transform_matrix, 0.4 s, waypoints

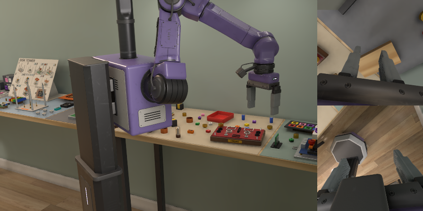R 362 -370 244, 0 0 -100, 0 -100 0, 94. L 346 599 96, 0 -1 -100, 38 93 -1, 39. Base. Camera -508 -1185 600, 48 83 -28, 86 -51 -5
right matrix: 1.000 0.000 0.001 0.362 0.000 -1.000 0.001 -0.370 0.001 -0.001 -1.000 0.244; gripper: 0.094
left matrix: -0.927 0.375 -0.001 0.346 0.375 0.927 -0.008 0.599 -0.002 -0.007 -1.000 0.096; gripper: 0.039
base: 0.000 0.000 0.000

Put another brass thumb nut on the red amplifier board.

right matrix: 1.000 0.000 0.001 0.363 0.000 -1.000 0.000 -0.370 0.001 0.000 -1.000 0.244
left matrix: -0.982 -0.187 -0.007 0.305 -0.187 0.982 0.001 0.735 0.006 0.003 -1.000 0.080
